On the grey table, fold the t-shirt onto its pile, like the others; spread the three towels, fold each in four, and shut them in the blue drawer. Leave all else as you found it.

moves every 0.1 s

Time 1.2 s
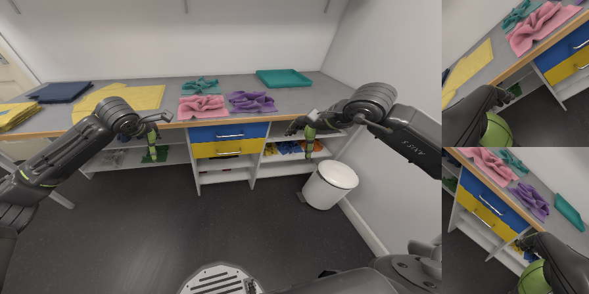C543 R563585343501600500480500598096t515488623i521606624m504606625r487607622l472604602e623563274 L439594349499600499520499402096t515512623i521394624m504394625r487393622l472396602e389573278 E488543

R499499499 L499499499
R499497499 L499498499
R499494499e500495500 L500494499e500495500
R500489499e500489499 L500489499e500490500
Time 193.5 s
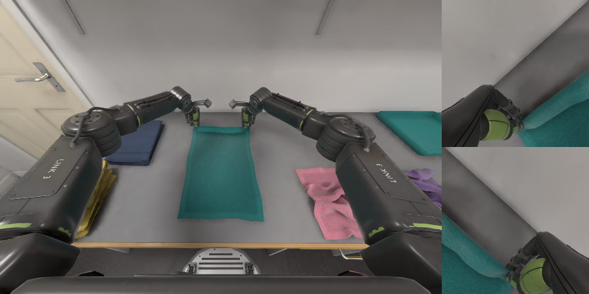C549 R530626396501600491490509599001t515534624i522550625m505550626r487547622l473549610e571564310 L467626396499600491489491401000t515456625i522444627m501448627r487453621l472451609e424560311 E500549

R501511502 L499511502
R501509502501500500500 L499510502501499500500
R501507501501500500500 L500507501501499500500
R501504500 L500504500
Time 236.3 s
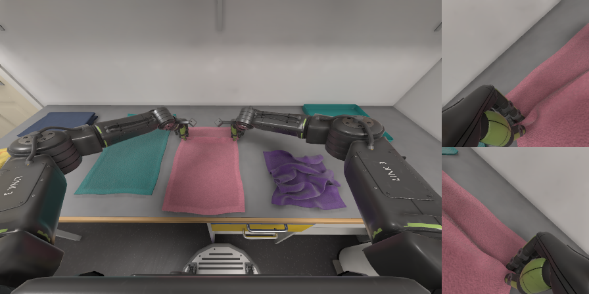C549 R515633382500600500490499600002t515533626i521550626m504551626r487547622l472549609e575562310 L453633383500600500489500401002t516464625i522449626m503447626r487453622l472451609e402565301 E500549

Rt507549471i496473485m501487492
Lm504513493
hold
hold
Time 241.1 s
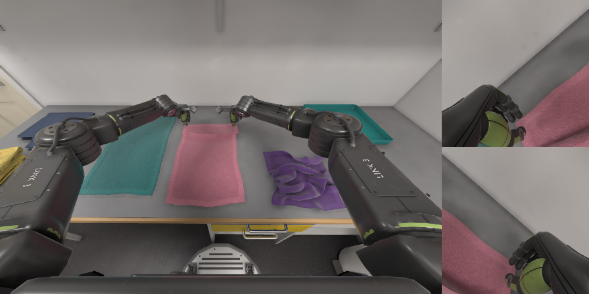C549 R515626401499599512490487599014t515532625i521561625m504562626r488562621l473564610e565561312 L454626402501599513489513401015t515468624i521439626m504438625r487437622l472436609e412563306 E500549

R500513501t500499500 L501513501
R501510501501500500500 L500510500501500500500
R501508499 L500508499
R500506498 L501507498
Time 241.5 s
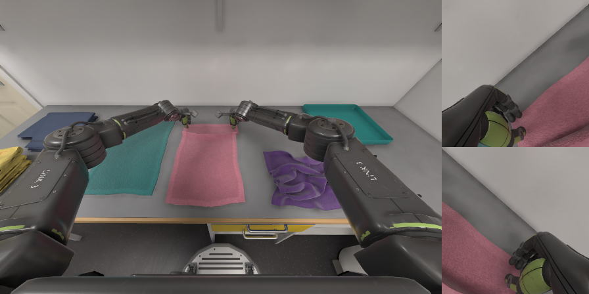C549 R515631402499599513490486599015t515532624i521562626m504562626r488562621l473564610e563565312 L454631402502599514489514402015t515468624i521439625m504438625r487437622l472436609e413566306 E500549

R500505498 L501506498
R501504499 L501504499
R501503499 L500503499
R500502498 L500502499
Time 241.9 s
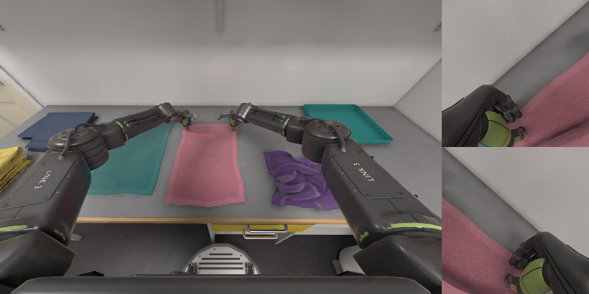C549 R515633402499599514490486599015t515532624i521562626m504562626r488562621l473564610e562566312 L454634402502599514489514402015t515468624i521439625m504438625r487437622l472436609e414568307 E500549

hold
R501501499 L501501499t499501500
hold
hold
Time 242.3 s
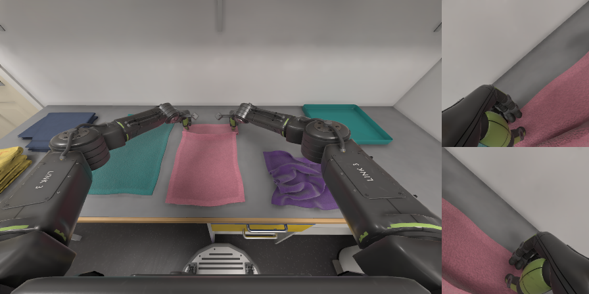C549 R515633402499599514490486599015t515532624i521562626m504562626r488562621l473564610e562567312 L454634403502599514489514402015t515468624i521439625m504438625r487437622l472436609e414568307 E500549

R501501501501500500500 L500500501
R501501504502500500500 L500500503501500500500
R501501506502501500500 L500500505502499500500
R501501506502501500500t500501500 L500500507503499500500
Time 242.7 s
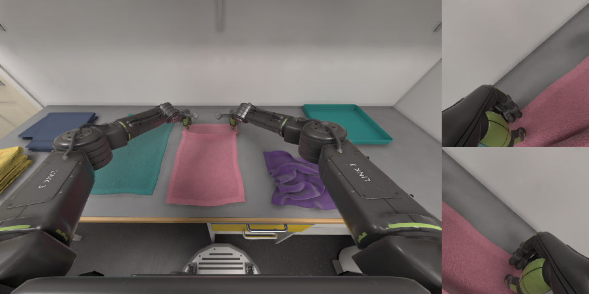C549 R515633405499599516490484598016t515531624i521562626m504562626r488562621l473564610e560567312 L454634405502599516490516402016t515469625i521439625m504438625r487437622l472436609e416569308 E500549

R501501507502500500500 L500500508503500500500
R501501508502500500500 L500500508t500499500
R501501508503500501500t500502500 L500500508502500500500
R501501508 L500500508503500500500t501498500
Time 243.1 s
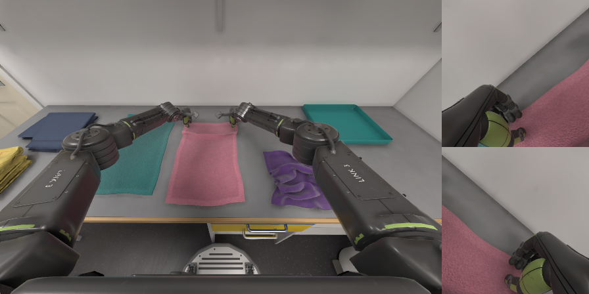C549 R515633409498598519490481598015t515531625i521562626m504562626r488562621l473564610e557569312 L454633409502598519489519402016t514469625i521439625m504438625r487437622l472436609e419570309 E500549

R502501508503500500500 L500500508503500500500
R501501508503500500500 L500500509503500500500
R501501508502500500500 L500500508503500500500
R501501507502500500500 L500500507t500499499
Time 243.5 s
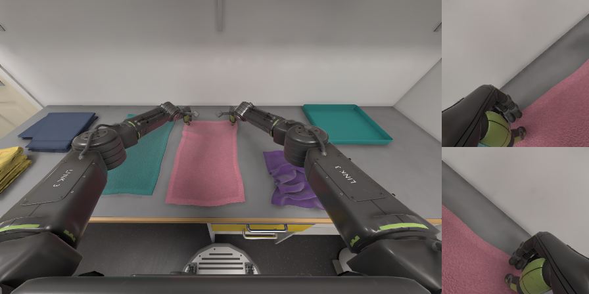C549 R515633413497598522490478597014t515532625i521562626m504562626r488562621l473564610e551570312 L454633413502598522489522403015t516468625i521439625m504438625r487437622l472436609e423571309 E500549

R501501505502500500500 L501500506502500500500
R501501504502500500500 L501500504502500499500
L500500502
hold
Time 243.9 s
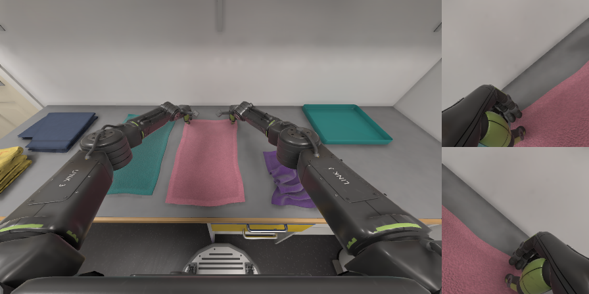C549 R515633415497597524490476597014t515532625i521562626m504562626r488562621l473564610e547571311 L454634415503597524489524403014t515467624i521439625m504438625r487437622l472436609e427572310 E500549

Lt500500501
Lt500501501
L501499499
R502496498 L501494498
R502491498 L500489498t500501500
R502487497499500500500 L500485497499500501500
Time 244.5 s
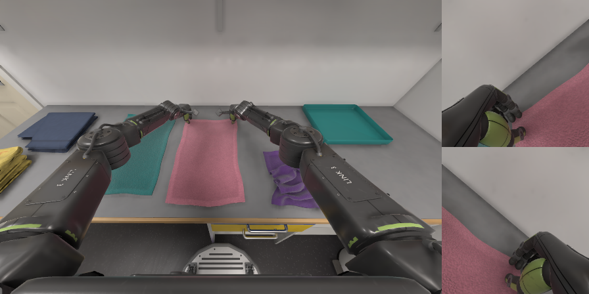C549 R515631414498597524490476597014t515533625i521562626m504562626r488562621l473564610e549570311 L454632414503597524489524403015t515468625i521439625m504438625r487437622l472436609e425571309 E500549

R500484495 L501483496
R501484494499500500500t500499500 L501483495499500500500
R501485494499500500500 L501485494498500500500
R501486493498499500500 L501486493498501500500
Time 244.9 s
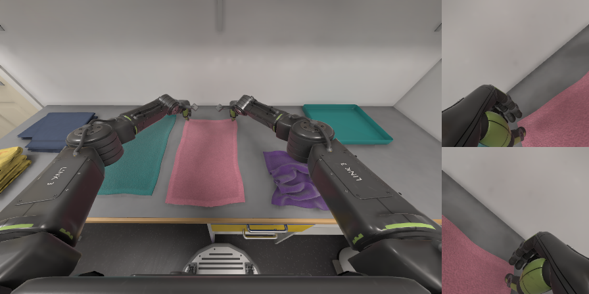C549 R515625413498598522490478597014t515532625i521562626m504562626r488562621l473564610e553566312 L454625413502598521489521403015t515468624i521439625m504438625r487437622l472436609e422567309 E500549

R500486491498497499500 L500486491498503500500
R500486485498495499500e519487501 L500486485498505501500e484490498
R500486478497493500500 L501485478498507501500e477489494
R501486469497493500500 L500485470497507501500e471490489
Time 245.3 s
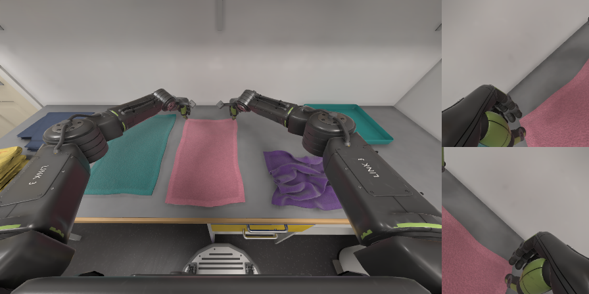C549 R515620407497598518483482597015t515532625i521562626m504562626r488562621l473564610e563560312 L454620407502598518482518403015t515468624i521439625m504438625r487437622l472436609e414562307 E500549

R500485463497493499500 L500486463497507501500e467489485
R501487457496492499500 L500487457497508501500
R500488452496492499500 L500487452496508500500
R500488449496492499500 L501488449496508500500
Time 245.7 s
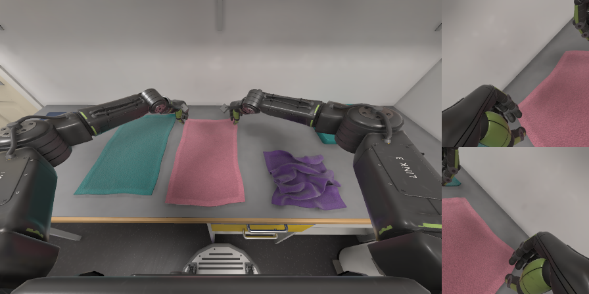C549 R515614389497599513472486595015t515532625i521562626m504562626r488562621l473564610e579554309 L453614389503599514471514405015t515468624i521439625m504438625r487437622l472436609e398558299 E500549

R500490447496492499500e529488488 L501491447496508501500e472491479
R500492448496492499500e525489488 L500493448496509501500
R500496449496491499500e522493488 L500495449496509501500e487494488
R499498450497490499500e521495488 L500498450496509501500
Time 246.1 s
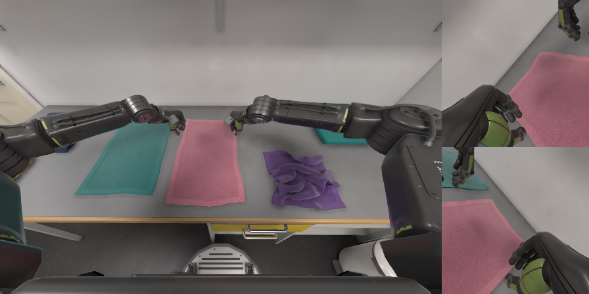C549 R514611367497600508460491591015t515532625i521562626m504562626r488562621l473564610e592550304 L453611367503600508459509409015t515468624i521439625m504438625r487437622l472436609e386554290 E500549

R500502450497490499500e519498488 L500501450497510501500
R499502450498489499500e516499489 L500502450498511501500
R499506447497489499500e516502489 L501506447498511501500
R500506447498489499500e515501489 L501507447498511501500
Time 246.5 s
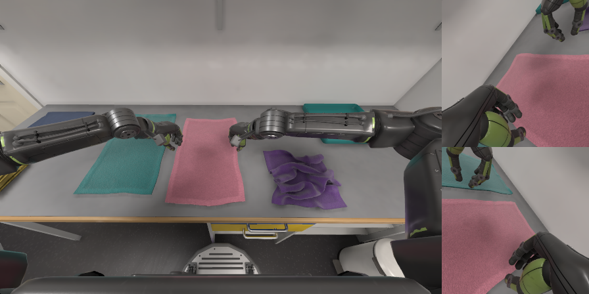C549 R514612344497600505446495584015t515532625i521562626m504562626r488562621l473564610e600550298 L453612345502600505446505416015t515468624i521439625m504438625r487437622l472436609e377553278 E500549

R500509448498489499500 L501509449498511501500
R500511450498489499500 L500511451498511501500
R500511454498489499500 L500511455498511501500
R500511461498489498500 L501511461498511501500
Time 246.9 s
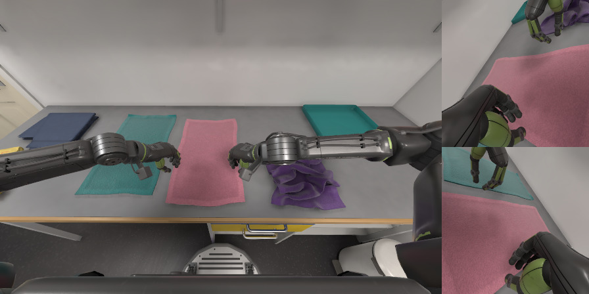C548 R514617323498600502433497574015t515532625i521562626m504562626r488562621l473564610e606553294 L453617323501600502432503427015t515468624i521439625m504438625r487437622l472436609e370555267 E500549

R500511468498490499500 L501511467498510501500
R500512476499492499500 L500512475499508501500
R500513482499495499500e501505500 L501513481499506501500
R500515486499497500500 L500515485
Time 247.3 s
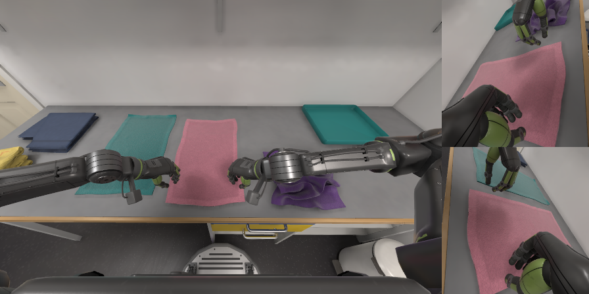C548 R514623311500600500424500565015t515532625i521562626m504562626r488562621l473564610e607556293 L453623312500600500423500436015t515468624i521439625m504438625r487437622l472436609e368557262 E500549

R500515490 L500516488
R500514493 L501514492
R501513495 L501512495
R501510498 L500510498
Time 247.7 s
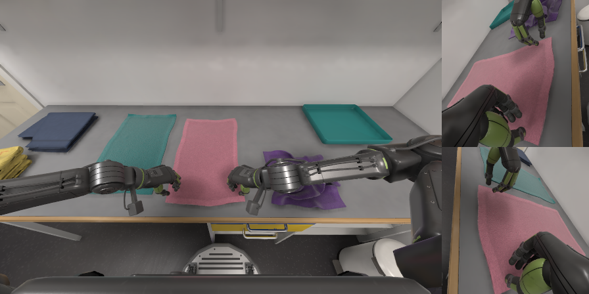C548 R513629308500600500424500564015t515532625i521562626m504562626r488562621l473564610e607561293 L453629308500600500423500436015t515468624i521439625m504438625r487437622l472436609e368559261 E500549

R501508499 L500508499
R500506499 L501506499
R500505499 L501505499
R501504499 L500504499
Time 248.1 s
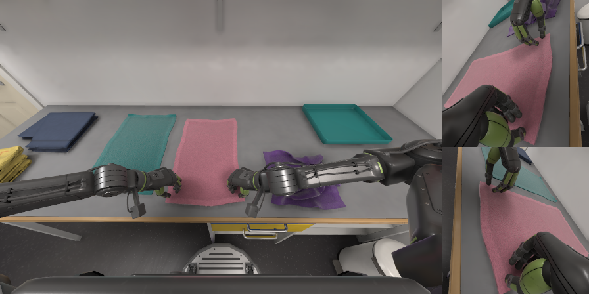C548 R513632308500600500424500565015t515532625i521562626m504562626r488562621l473564610e606563292 L453632308500600500423500436015t515468624i521439625m504438625r487437622l472436609e369560261 E500549

R501503499 L500503499
R501502499 L500502499
R501503499 L500502499
hold
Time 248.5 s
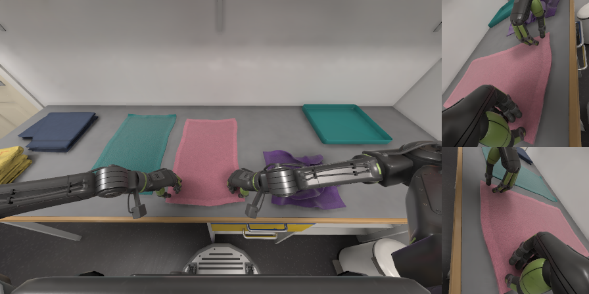C548 R513633308499600500424500564015t515532624i521561625m504561625r488562621l473564610e606564293 L453633308500600500423500436015t515468624i521439625m504438625r487437622l472436609e369561262 E500549

hold
R501502497i501500500 L500502497m499500500
R501502494 L500502494
R501502491 L500502492
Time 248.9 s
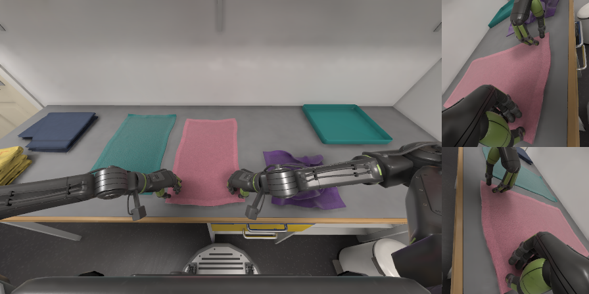C548 R513633307500600500424500565013t514533624i521562625m504562625r488562621l473564610e607564292 L453633307500600501423501436015t514467624i521438625m503438625r487437622l472436609e368561261 E500549

R501502489m500500499 L500502490m500501500
R501502488 L500502488
R500502487 L500502487
R500502488t502497500e499501501 L500502488
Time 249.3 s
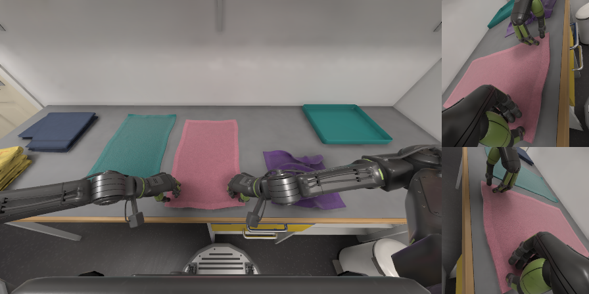C548 R513633303499600500424499565013t514534624i521562626m504562624r488562621l473564610e607566291 L453633303500600501423501436014t514467624i521438625m503439625r487437622l472436609e368561259 E500549

R501502489t502497501i499500500m500500501 L500502489t502502501m501500500
R501502490 L500502490
R501502491t502497501 L500502491
R501502493t502496501i500499499 Lt502503501
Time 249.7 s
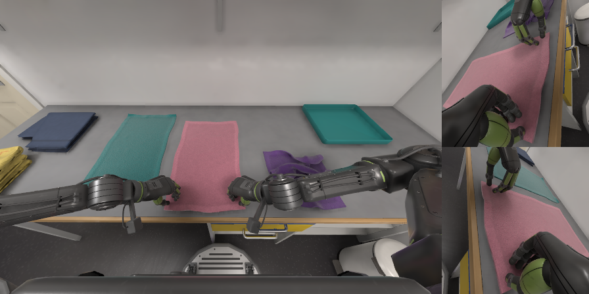C548 R513633301499600500424499565014t515533624i520562626m504562625r488562621l473564610e607566291 L453633301501600501423501436014t515467624i521438625m504438625r487437622l472436609e367561257 E500549

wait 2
Ri501499500 L500502497t502504501
Rt502496501
R501502495 L500502495
R501502493t501495501i500499500 L500502493t502504501
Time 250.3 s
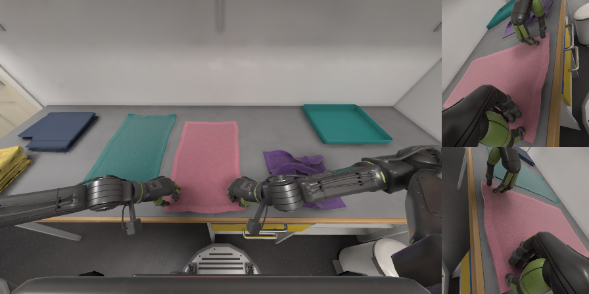C548 R513633300499600500424499565014t515533624i521562625m504562625r488562621l473564610e607566291 L453633300501600501423501436014t515467624i521438625m504438625r487437622l472436609e367561257 E500549

R501502492 L500502492t502504501i501501501
R500502492m500499500 L500502492
Lt502504501
L500502496i500501500m499500501
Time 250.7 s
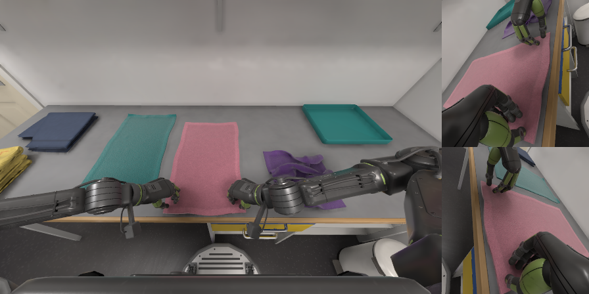C548 R513633298500600500424499565015t515532624i521561625m504561625r488562621l473564610e607567291 L453633299501600501423501436015t516468625i521439626m504438626r487437622l472436609e367561256 E500549

R501502497
Li500501499
R501501497t502490501i500506501m500507500r500506500l500506500 L499501497t501508500i500496499m500495500r500496500l501495500
R501496497t502483500i499514500m500514500r500511500l500509500 L499496497t501517500i500487499m500486500r500489500l500489500
R501490498t502482500i499515500m501515500l500509500 L500490498t500518499i500485499m500485499l500489500
R501484500t501485500m500509500l500506499 L501484500i500489499l500493500
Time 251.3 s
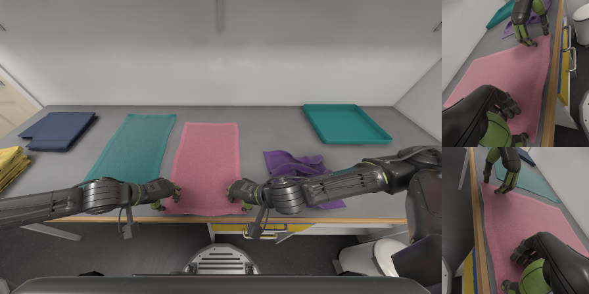C548 R513631298500600500424500565040t517518625i521573625m504573625r487572622l473572610e607566291 L453631298500600500423500436039t516482625i521428625m504427626r487429622l472427609e367560255 E500549

R501481501t499500500i500501500m500501500 L500482502t499500499i500498500m500499499
R501481503500502500500t498506500m500497500l500502500 L500487502t499495500m500503500
R501488504500503500500i501497500 Lt499494501
R501496502t499504500
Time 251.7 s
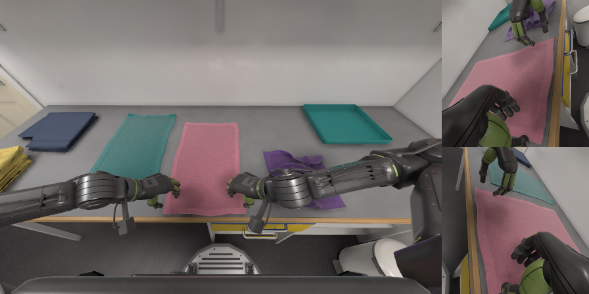C548 R514624299500600500425500566040t515519625i521574625m504573625r487573621l473576609e608561292 L452626299500600500423500436040t515481624i521426625m504426625r487426622l472425609e366558254 E500549

R501499500 Lt500498500i500501500
hold
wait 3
R500499500 L501499500
R500500500
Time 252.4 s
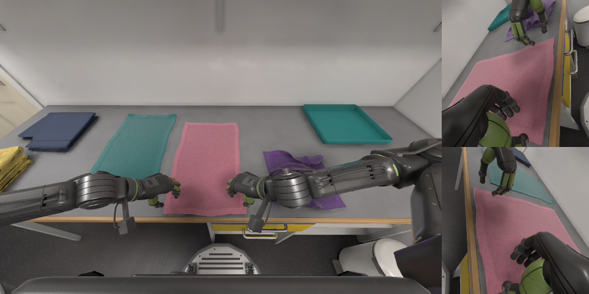C548 R514624299500600500425500567038t515520625i521573625m504573625r487573621l473576609e608561292 L453626299500600500423500436038t515479624i521427625m504427625r487426622l472425609e366558254 E500549

R500500500
hold
hold
B499498500
B497490500
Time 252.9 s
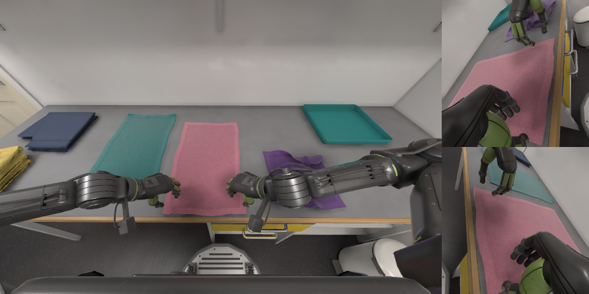C549 R514624299500600499425500567038t515520625i521573625m504573625r487573622l473576609e608561292 L453626299500600500423500436038t515479624i521427625m504427625r487426622l472425609e366558254 E500549

L501499499 B494479500
B491469499
B488460499
B485452499
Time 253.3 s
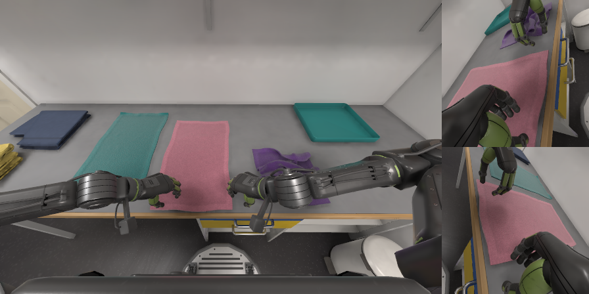C549 R515624299500600500425500567038t515520625i521573625m504573625r487573621l473576609e606561292 L454626299500600500423500436038t515479624i521427625m504427625r487426622l472425609e364558255 E500549

B483445499
B482441499
B481438499
B481438499
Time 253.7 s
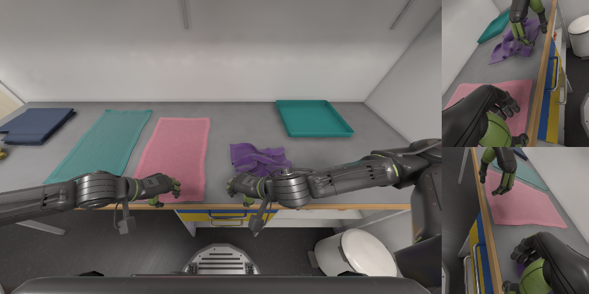C548 R514624299500600500425500567038t515520625i521573625m504573625r487573622l473576609e604561293 L453626299500600500423500436038t515479624i521427625m504427625r487426622l472425609e363558255 E500549

B481439499
B482442499
B483446499
B485453499
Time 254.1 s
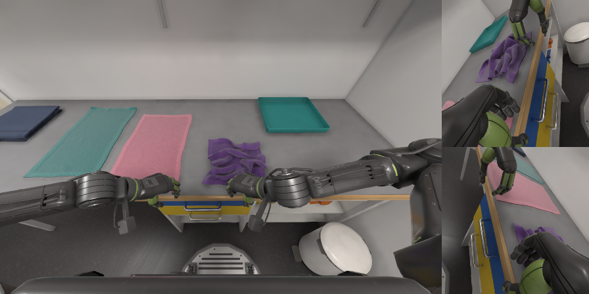C548 R513624300499600500425500567038t515520625i521573625m504573625r487573621l473576609e604562293 L452626299500600500423500436038t515479624i521427625m504427625r487426622l472425609e363558255 E500549

B488460499
B491470499
B494480500
B497491500
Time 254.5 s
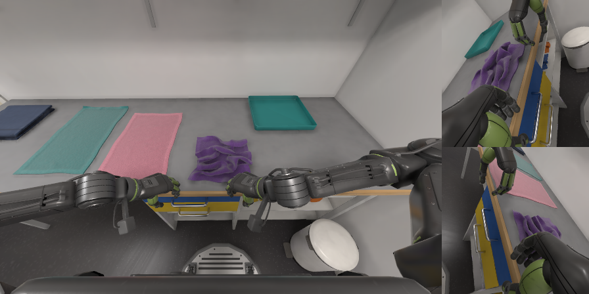C548 R513624300499600500425500567038t515520625i521573625m504573625r487573621l473576609e605562292 L452626299500600500423500436038t515479624i521427625m504427625r487426622l472425609e364558255 E500549

hold
hold
hold
hold
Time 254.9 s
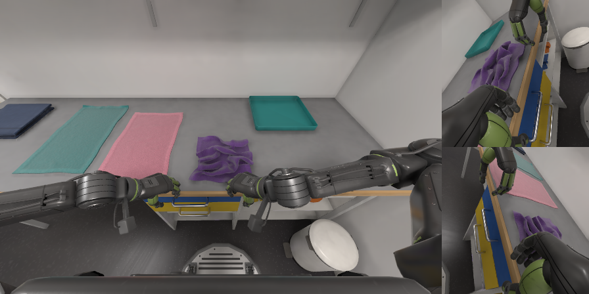C548 R514624299500600500425500567038t515520625i521573625m504573625r487573621l473576609e608562292 L453626299500600500423500436038t515479624i521427625m504427625r487426622l472425609e367558254 E500549

hold
R506495505500503500500 L506494505500498500500i500499500r500503500l500503500
R508491512500506500500 L510489512500496500500t501489498i500505499m501502499
R510490516500508500500 L512487515500495500500t500497500i500503500m500503500
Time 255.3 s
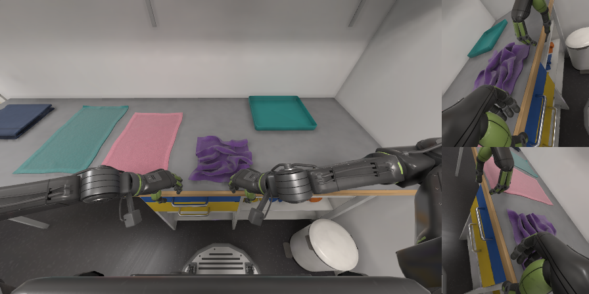C548 R516622303500600500430500571038t515520625i521573625m504573625r487573621l473576609e609560291 L455624303500600500426500433031t516474623i521429625m504428624r487429622l472427609e367559258 E500549

R512491517500509500500 L513487516500495500500t501487497i499506499m500503499
R512491518500510500500 L514487518500494500500t499503501i500500501m500502501
R511492519500511500500 L515489520500494501500t500490498i500505499m500502500
R510494520501512500500 L514492520500494501500t499506502i500498501m500499501
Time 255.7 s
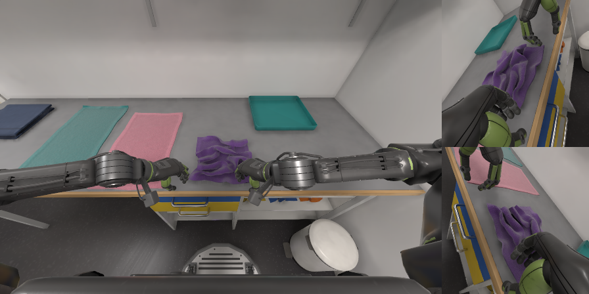C548 R521619312500600500442500581038t515520625i521573625m504573625r487573621l473576609e611558288 L461619311500600499432499427022t515469623i521433624m504431625r487429622l472427609e372559269 E500549

R510495520501512500500 L513494520501493500500m500499500
R509498519500511500500 L512497519501493500500i500497501
R507500517500510500500e497497503 L511499518500493500500t500504500
R505503516500510500500 L510502517500493500500
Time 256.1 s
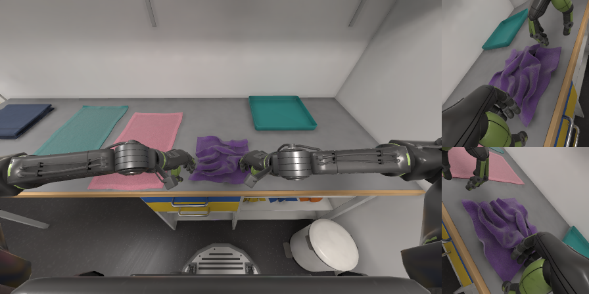C548 R524619320500600500456500590038t515520625i521573625m504573625r487573621l473576609e611557289 L466618320500600500440499420031t515476624i521430625m504430625r487429622l472427609e377561279 E500549

R504504516500510500500 L509504517501493500500
R504506513500509500500 L507506515501494500500
R504507512501509500500 L506507513500495500500e510503512
R502507510501508500500 L505508511500495500500e509504510
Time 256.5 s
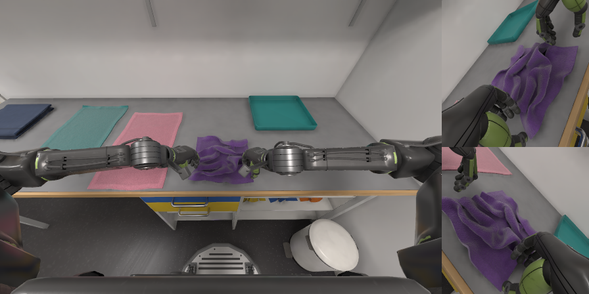C549 R526622326500600500469500595038t515520625i521573625m504573625r487573621l473576609e609559290 L469621327499600500448499415032t515477624i521430625m504429625r487429622l472427609e382563285 E500549

R501507507500506500500 L504507509501496500500e506504507
R500504504500503500500 L502504504500497500500
L501500501500499500500
hold
L500499499
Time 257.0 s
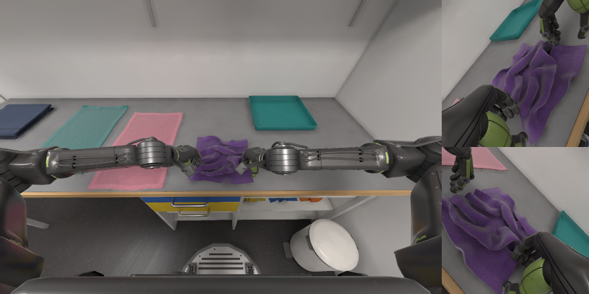C549 R526624328500600500473500596038t515520625i521573625m504573625r487573621l473576609e607560292 L470623329499600500451500413032t515477624i521430625m504429625r487429622l472427609e384564287 E500549

hold
hold
L499499499
R499499499
L499499499
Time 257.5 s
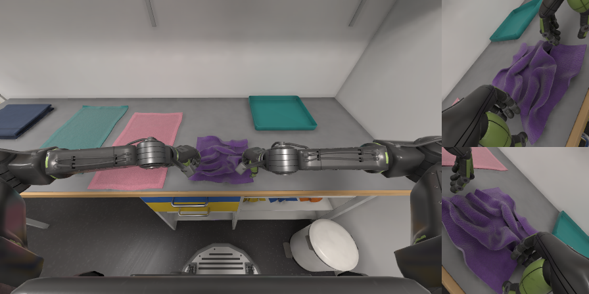C549 R526624328500600500473500596038t515520625i521573625m504573625r487573621l473576609e607560292 L470623329499600500450500413032t515477624i521430625m504429625r487429622l472427609e384564287 E500549

hold
hold
hold
R500502500 L500502499
R500505500 L500506499
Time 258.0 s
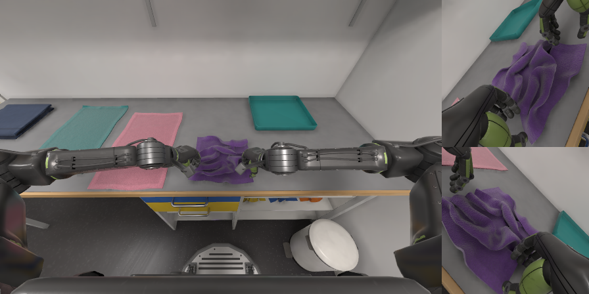C549 R526624328500600500473500596038t515520625i521573625m504573625r487573621l473576609e607560292 L470624329499600500450500413032t515477624i521430625m504429625r487429622l472427609e384565287 E500549

R500508500 L500508498
R500509500 L500509498
R501509500 L499510499
R501510500 L499510499
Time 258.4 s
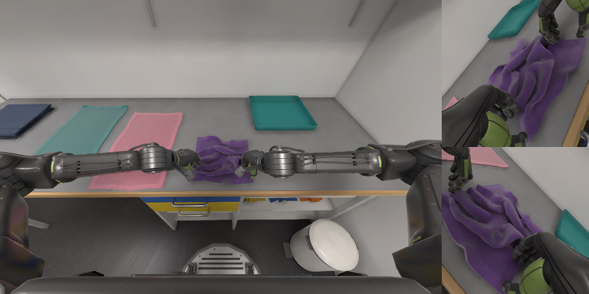C549 R526629328500600500473500596038t515520625i521573625m504573625r487573621l473576609e607563292 L470629328500600500450500413032t515477624i521430625m504429625r487429622l472427609e384567286 E500549

R500510500 L500510499
R500509500 L500509498
R500508500 L499508499
R500506500 L499507499
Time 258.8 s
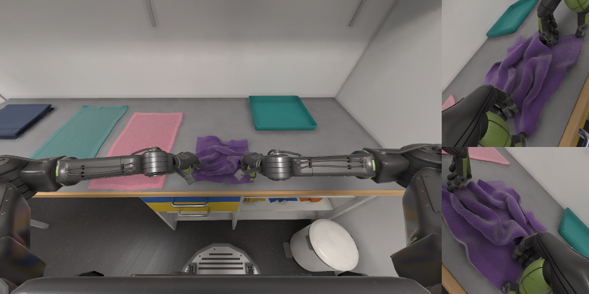C549 R526633329500600500473500596038t515520625i521573625m504573625r487573621l473576609e606565292 L469633328500600500450500413032t515477624i521430625m504430625r487429622l472427609e384569286 E500549

R500503500 L500504499
hold
hold
R500502500t500506499i500496500m500496500r500495500l500496500 Lt500496500i500504500m500504500r500506500l500505500
L499502498
